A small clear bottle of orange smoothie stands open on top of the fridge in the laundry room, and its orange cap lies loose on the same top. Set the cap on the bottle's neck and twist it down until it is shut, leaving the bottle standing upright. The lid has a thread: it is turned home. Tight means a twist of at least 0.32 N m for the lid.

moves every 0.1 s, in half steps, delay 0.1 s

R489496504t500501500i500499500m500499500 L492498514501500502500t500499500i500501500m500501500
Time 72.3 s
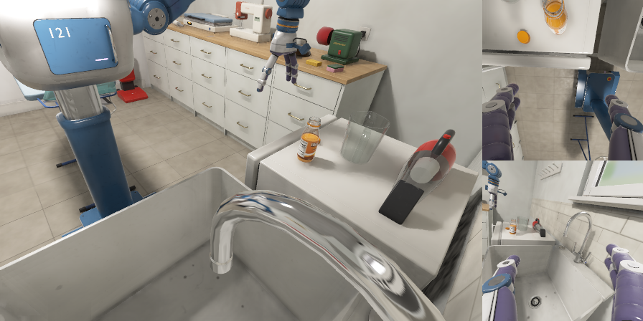C536 R417549285598505517517467407126t500425646i512574647m488574647e312497327 L533562443499600504426502433126t500575645i512426647m488426647e487483511

R490502502503500503500t500512500i500488500m500488500 L497498514501496497500t500488500i500512500m500512500
R506508515 L506500500502494482500i500512500m500512500
R527516530502496506500t500510499i500490499m500490499 L520508486506492465500t500490500i500511500m500511500
R541524540502494506500t500507499i500490499m500490499 L531512475504492451500t500493499i500511499m500511499
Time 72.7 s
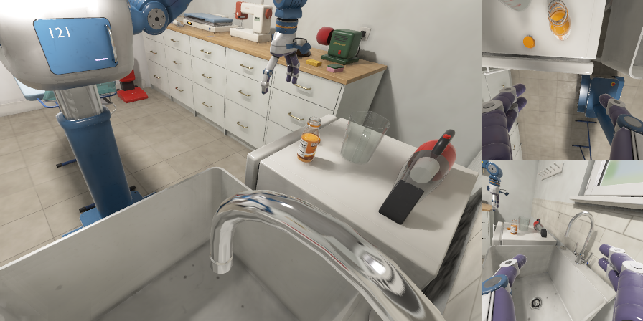C536 R419551286598506517518468407109t500436646i512562647m488562647e316496327 L535562443507600506428509431110t500564646i512437647m488437647e486480509

R556530549505492507500t500506500i500489500m500489500 L541516469498494441500t500494500i500511500m500511500
R563534557505490507500t500506500i500488500m500488500 L549516466491498435500t500494500i500511500m500511500
R571534565503488507500t500506500i500495500m500495500 L554516462482502438500t500494500i500512500m500512500
R570534563503488507500t500507500i500495500m500495500 L556512456472506446500t500493500i500512500m500512500
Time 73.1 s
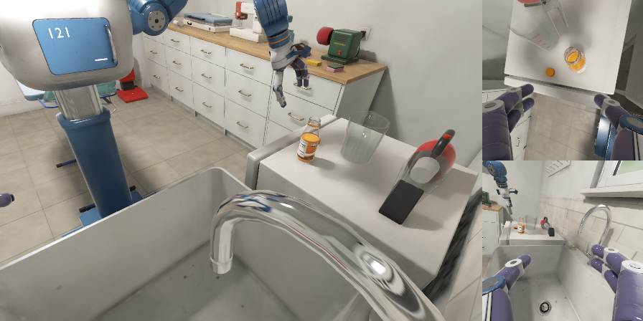C536 R432558296596510525527472408089t500444646i512550647m488550647e333490324 L546565433548588505441536428090t500557646i512450647m488450647e485473500

R569534561503488507500t500508500i500496500m500496500 L561508448460506453500t500492500i500512500m500512500
R567534560503488507500t500498500i500498500m500498500 L565506442450506461500t500491500i500505500m500505500
R567534562503488507500t500506500i500491500m500491500 L569506441442508473500t500491500i500505500m500505500
R570536563505488507500t500503500i500498500m500498500 L572504444437510486500t500491500
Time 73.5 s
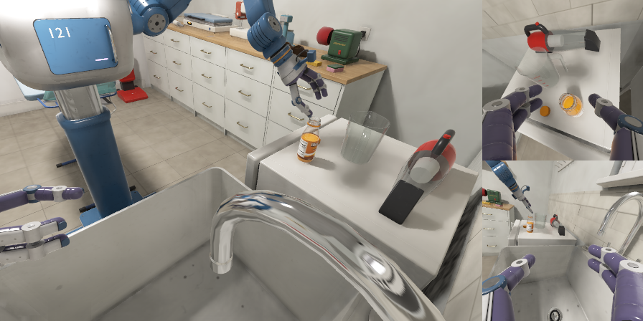C536 R448565309593514534537475410081t500448646i512547647m488547647e356488325 L561567419571567480449530420069t500547646i512461647m488461647e490477495

R570534563505488507500t500505500 L569506458439510505500t500491500
R568534563504486509500t500508500i500495500m500495500 L563506475447510523500t500494499i500508499m500508499
R568532563504486509500t500501500i500502500m500502500 L551496497454508537500t500497500i500501500m500501500
R567532562504486509500i500502500m500502500 L533486517461508548500t500499500i500499500m500499500
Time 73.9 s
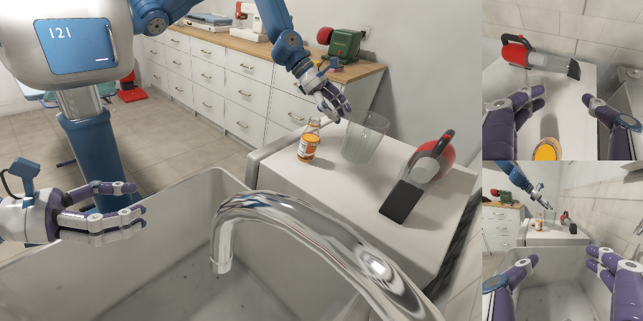C536 R464573322588518544547481414068t500456646i512542647m488542647e379491330 L575569407564558450443492418054t500538645i512467646m488467646e496484493

R565530562504484509500 L519476527477510556500
R565530562504484509500 L511468543489500565500
R562528559504486509500 L498468561499486567500
R564528563504484511500 L489478571507480566500
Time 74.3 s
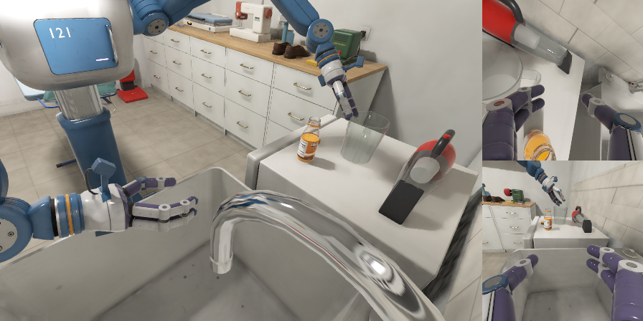C536 R479581335581523555558487420073t500454646i512544647m488544647e395498339 L581568411536571440453458422056t500537646i512465646m488465646e498487492

R565528567505480513500 L486496585515470565500
R566528569506480515500 L487520591525460559500
R563526568505482513500 L488544595534452553500
R553520559504486509500 L490564588539450545500
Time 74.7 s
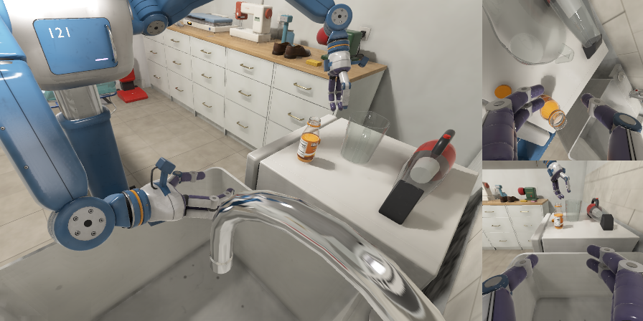C536 R493587349569527567570497429074t500454646i512545647m488545647e407508347 L580570427513589455492456411056t500537646i512464646m488464646e499489489

R540514547502490506500 L489580582542448535500
R525508535 L489594571542450524500
R512502525 L489596558536458516500
R502498516 L487594548532466509500
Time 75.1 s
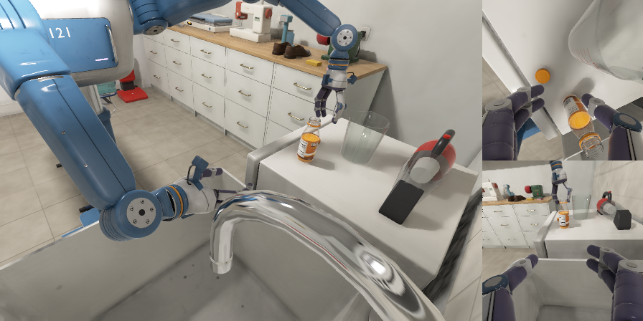C536 R502591357564529571575501433074t500454646i512545647m488545647e413517353 L580589443501599485533485407056t500537646i512464646m488464646e504496478

R497496510500500500500 L487582537523476504500
L486562525515486500500
L488538518508492499500
hold
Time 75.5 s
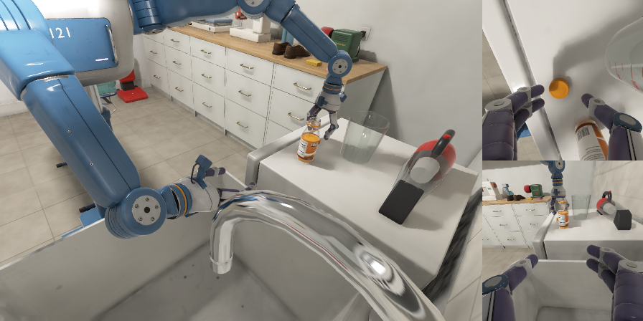C536 R503591358564529571574500433074t500454646i512545647m488545647e413518354 L579606449499600500547500412056t500537646i512464646m488464646e507508469

L489498511
hold
hold
R492496507
hold
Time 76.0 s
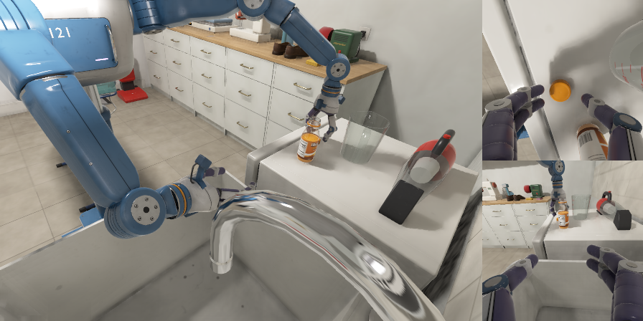C536 R503591358564529571574500433074t500454646i512545647m488545647e413518354 L579607449499600500547500412056t500537646i512464646m488464646e507508469

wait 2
R491494510 L489492511
hold
R491496510
hold
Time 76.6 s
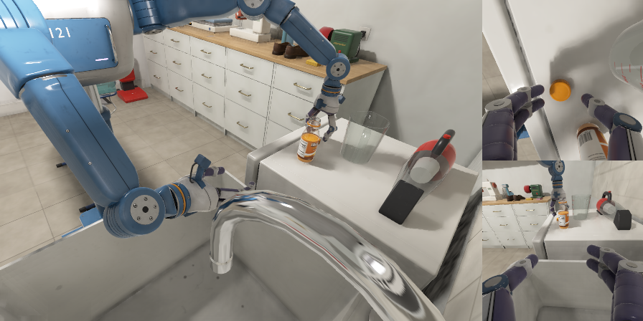C536 R502591358564529571574501433074t500454646i512545647m488545647e413517354 L579607449499600500547500412056t500537646i512464646m488464646e507508470

hold
L490504513
L489514515t500495500i500505500m500505500
L489518515501500497500
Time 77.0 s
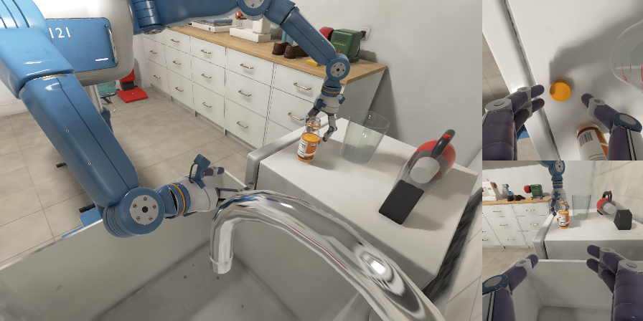C536 R502591358564529571574501433074t500454646i512545647m488545647e413517354 L578608449499600500547500412056t500537646i512464646m488464646e507509470

L490518513t500495500i500505500m500505500
L489514511t500495500i500505500m500505500
L490508508502498499500t500495500i500505500m500505500
L492502507t500495500i500505500m500505500
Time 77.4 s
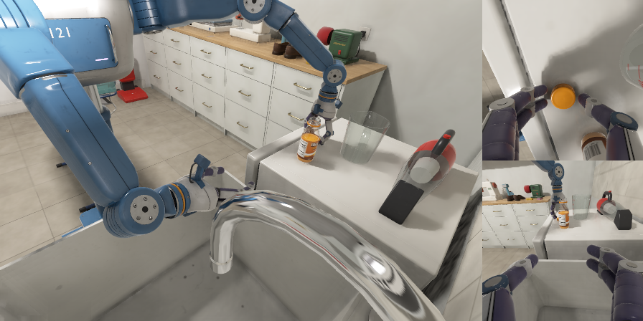C536 R502591358564529571574501433074t500454646i512545647m488545647e413517354 L578612450500600500546500411045t500532646i512470647m488470647e507511469

Lt500495500i500505500m500505500
L490496508t500495500i500505500m500505500
Lt500499500i500505500m500501500
L491498510t500499500i500501500
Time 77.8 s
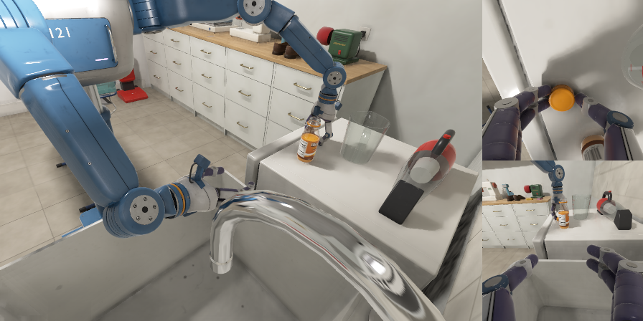C536 R502591358564529571574501433074t500454646i512545647m488545647e413517354 L578613450500600500546500411035t500527646i512475647m488474647e507512468

Lt500487496i500508498m500509498
Lt500476490i500516494m500518494
Lt500468485i500523491m500525491
L491494510t500470486
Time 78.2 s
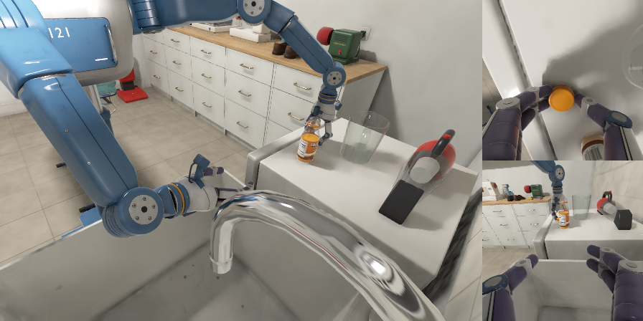C536 R502591358564529571574501433074t500454646i512545647m488545647e413517354 L578613450500600500546500411032t500525645i512477646m488475646e507512468

L491476510t500471487m500526491
L490454508t500474489i500521493m500524492
L488428507t500480493i500516495m500519494
L487410505
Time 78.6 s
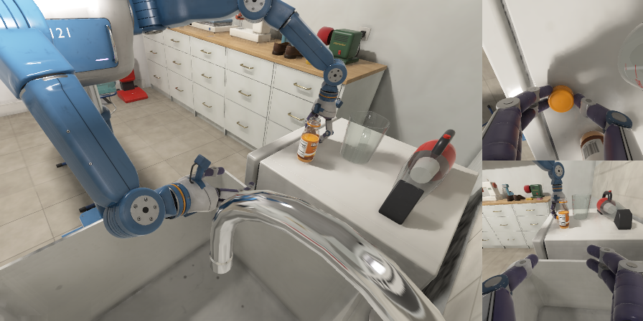C536 R502591358564529571574501433074t500454646i512545647m488545647e413517354 L578610450500600500546500411030t500524644i512478646m488475646e507509470

L485398500499498503500
L481390490498496507500t500476491i500518494m500521493
L474392478496496512500t500473489i500520493m500523492
L469400465494496517500t500471487i500522492m500525491
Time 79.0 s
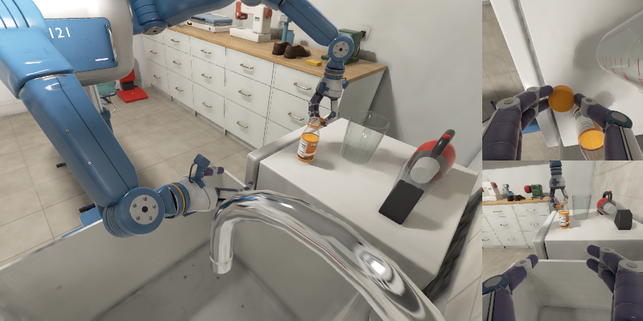C536 R502591358564529571574501433074t500454646i512545647m488545647e413517354 L577590447499600499547499412031t500524645i512478646m488475646e504497475

L460414447494494522500
L453434435492494524500m500526491
L452462433494494522500
L456486442493496516500
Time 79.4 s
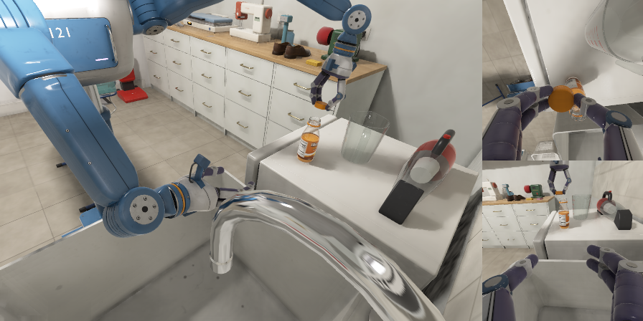C536 R502591358564529571574501433074t500454646i512545647m488545647e413517354 L569571433483598493550502413030t500524645i512478646m488475646e502492466

L464504458
L474512478500498504500
L483508494t500474489i500520493m500524492
Lt500480492i500515495m500519494
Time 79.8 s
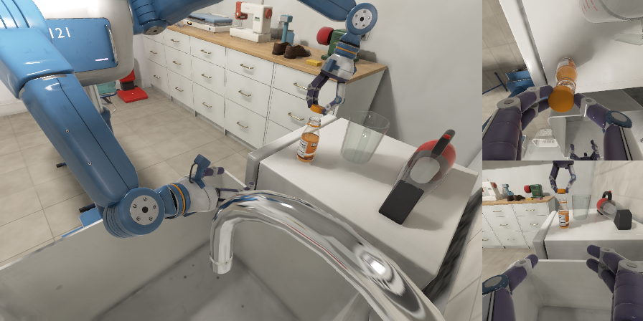C536 R502591358564529571574501433074t500454646i512545647m488545647e413517354 L564572424478597491550504414030t500524645i512478646m488475646e501493462

L490498508
hold
hold
L491500510
L492504507499498498500
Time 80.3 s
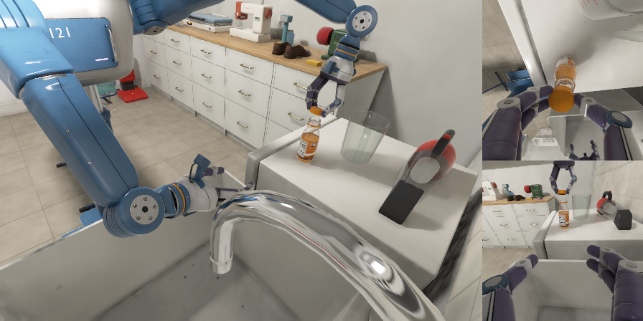C536 R502591358564529571574501433074t500454646i512545647m488545647e413517354 L564573423477597491550504414031t500524645i512478646m488475646e501493462

L493506505
L495506504
L493506505
L492508507
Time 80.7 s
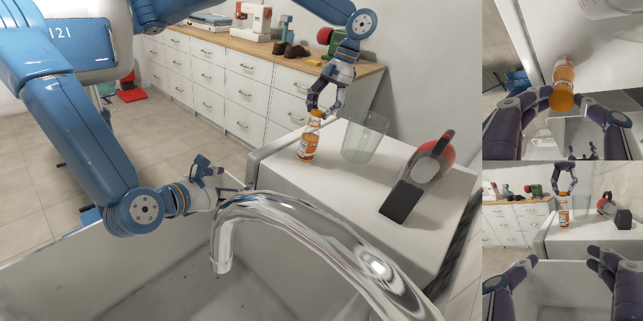C536 R502591358564529571574501433074t500454646i512545647m488545647e413517354 L565575422478597490550503414031t500524645i512478646m488475646e502494461

L490506508
L488506509
L488504509
L485500506501498497500
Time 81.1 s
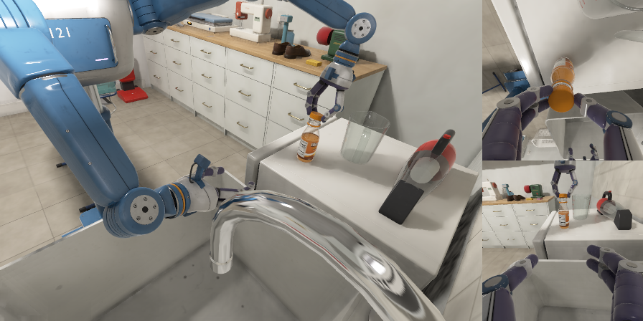C536 R502591358564529571574501433074t500454646i512545647m488545647e413517354 L564577422478597490550503414031t500524645i512478646m488475646e502495460

L484500504505498491500
L487500505509498484500
L490500506512498480500
L490500508515498477500t500478492i500516495m500520494
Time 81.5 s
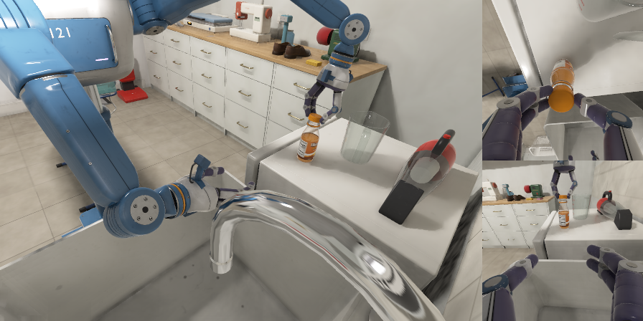C536 R502591358564529571574501433074t500454646i512545647m488545647e413517354 L563578421485599494551502414031t500524645i512478646m488475646e501491461

L492502507513500480500t500480493i500515495m500519494
L495502509509500486500
L497504508505498491500
L495506509
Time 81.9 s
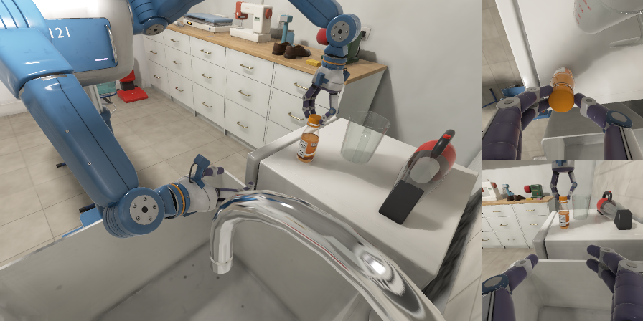C536 R502591358564529571574501433074t500454646i512545647m488545647e413517354 L563579422498600502551503414031t500524645i512478646m488475646e498485462

L495506509
L495508510502500499500t500477491i500517494m500521493
L497498508t500472488i500521492m500525491
hold
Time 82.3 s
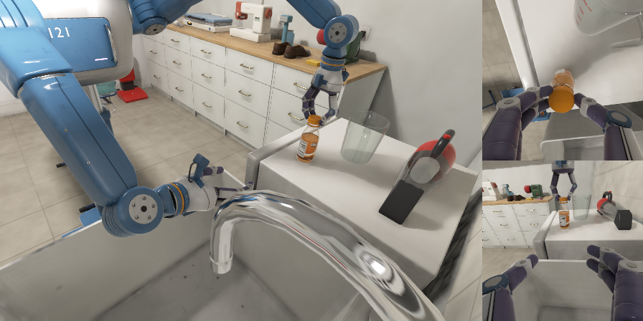C536 R502591358564529571574501433074t500454646i512545647m488545647e413517354 L563579422499600502551502414030t500524645i512478646m488475646e498485462

L497498508m500524491
L495498509500498500500
hold
hold
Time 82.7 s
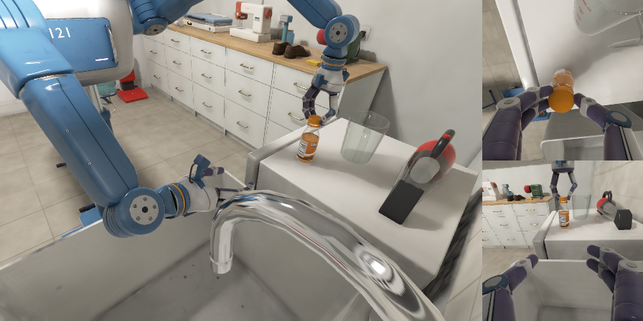C536 R502591358564529571574501433074t500454646i512545647m488545647e413517354 L563579421499600502551502414030t500524645i512478646m488475646e498485462

L495502510502504499500t500477491i500517494m500521493
L495510510502520499500t500480493i500515495m500519494
L495514509500544500500t500477491i500517494m500521493
L494514507501576502500t500474489i500519493m500523492
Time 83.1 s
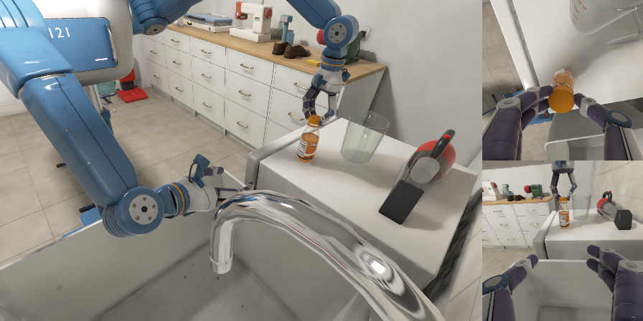C536 R501591358564529571574501433074t500454646i512545647m488545647e413517354 L563579421500600502537502407030t500524645i512478646m488475646e498485462

L496514506503600501500t500471487i500522492m500525491
L496514506503610501500
L495516509501612502500
L493514509501612502500t500472488m500526491
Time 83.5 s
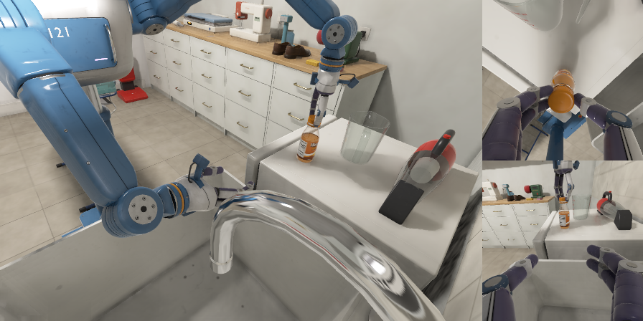C536 R501591358564529571574501433074t500454646i512545647m488545647e413517354 L563579421501600502472503404030t500524645i512478646m488475646e497484461

L494514511503612501500
L495516510503610501500
L494516511501612502500
L494516513501612502500
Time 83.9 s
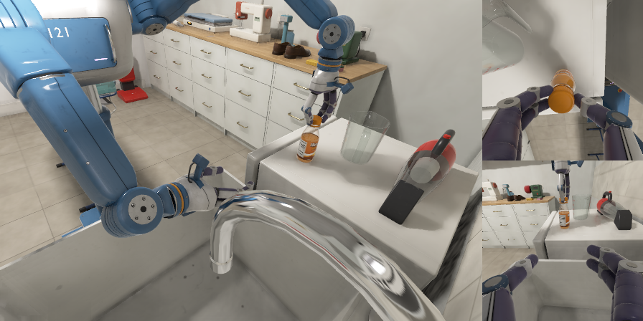C536 R501591358564529571574501433074t500454646i512545647m488545647e413517354 L562580421503600501411503454030t500524645i512478646m488475646e497483462

L496516512501612502500
L496516512501612502500
L497516514503612501500t500471487m500524492
L497514514503612501500
